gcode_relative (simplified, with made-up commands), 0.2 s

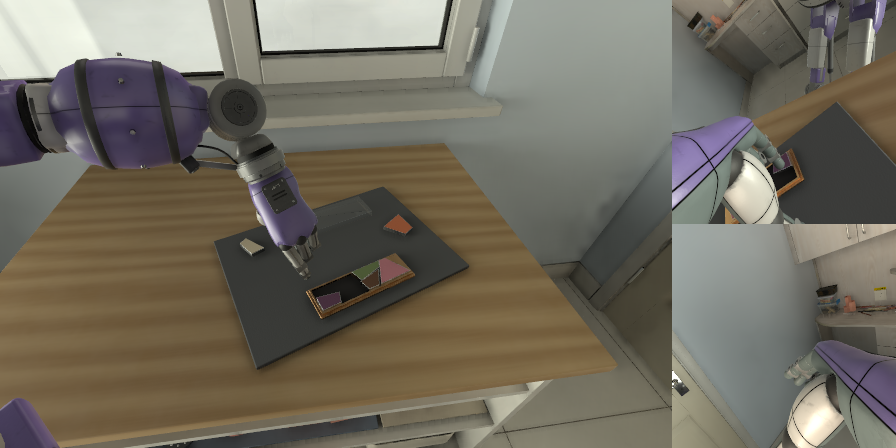R 353 -408 436, 74 -30 -60, -38 -92 0, 96, tips 15 -12 123, 21 106 124, 4 106 125, -13 107 122. L 420 299 80, 21 6 -98, 36 92 13, 42, tips 15 -8 125, 15 -86 126, 6 -44 74, -10 -40 65. Base. Head 35 42. Camera 182 48 452, 61 43 -67, 58 -82 0

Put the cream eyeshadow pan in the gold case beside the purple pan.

T2 G91 G1 X4.7 Y54.2 Z-1.7 A-0.8 B1.3 C6.8 S42.1
